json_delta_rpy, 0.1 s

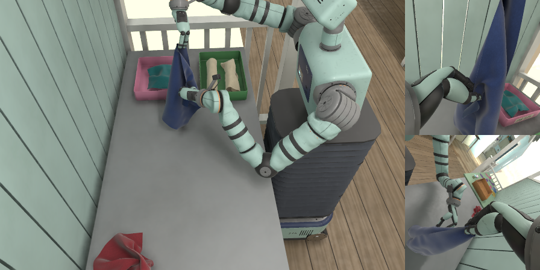R 543 -32 424, 14 0 -99, -17 99 -3, 0, tips 12 34 106, 17 42 105, 2 42 106. L 540 -15 240, 11 -85 -51, -99 -8 -9, 0, tips 12 -31 105, 18 -42 105, 3 -41 107. Base. Camera 483 920 1067, 0 -65 -76, -100 2 -2

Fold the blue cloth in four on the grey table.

{"right": {"position": {"x": -0.8, "y": 0.0, "z": -0.1}}, "left": {"position": {"x": 0.1, "y": 0.0, "z": -0.6}}}
